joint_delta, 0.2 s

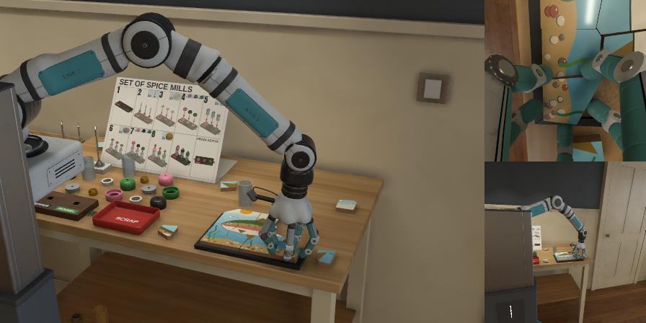R joints 72 60 74 2 52 -21, 262 -587 33, -1 11 -99, 62 -78 -9, 55, tips 0 -33 146, 36 -13 146, 18 26 147, -25 33 146, -31 -10 147. Torso joints 783. Base. Camera -901 -920 781, 86 33 -40, 35 -94 -1

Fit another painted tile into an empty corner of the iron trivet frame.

R500500500500500500517t500490500i509498500m507510499r495507500l490497500 B500500500
